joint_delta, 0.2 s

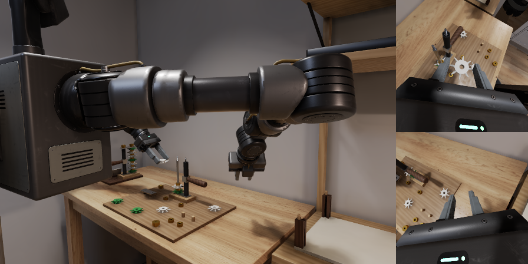R joints 99 71 -116 121 -29 -17 -82, 543 -341 169, 61 36 -70, 50 -86 0, 32. L joints 91 31 -98 106 -38 4 -97, 532 15 195, 9 -70 -70, -99 -13 -1, 55. Torso joints 802. Base. Camera -258 -667 418, 84 53 -11, 53 -84 -2

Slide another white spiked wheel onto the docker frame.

R500500500499501501500500 L545456501375469657420492 B500500500
